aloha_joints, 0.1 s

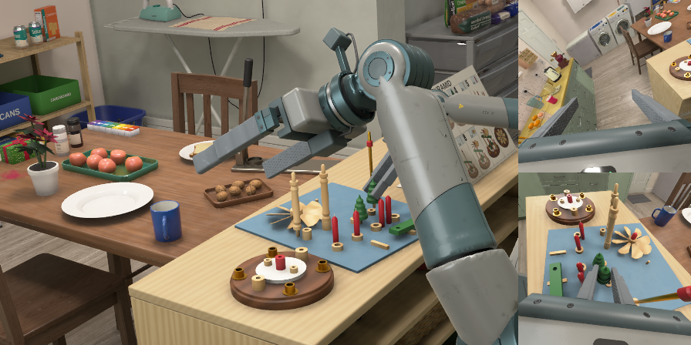R joints 25 56 -24 97 -95 60 -36, 647 -359 79, 45 55 -71, 78 -63 0, 30. L joints -9 74 64 129 -98 91 0, 460 553 491, 86 1 -52, -21 -91 -36, 128. Torso joints 747. Base. Camera -105 1473 876, 47 -81 -35, -88 -47 -9
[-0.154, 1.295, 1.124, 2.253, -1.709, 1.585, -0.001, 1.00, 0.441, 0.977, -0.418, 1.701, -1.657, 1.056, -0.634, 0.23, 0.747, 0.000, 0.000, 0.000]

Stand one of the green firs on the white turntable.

[-0.154, 1.295, 1.124, 2.253, -1.709, 1.585, -0.002, 1.00, 0.521, 0.984, -0.430, 1.772, -1.683, 1.113, -0.509, 0.00, 0.747, 0.000, 0.000, 0.000]
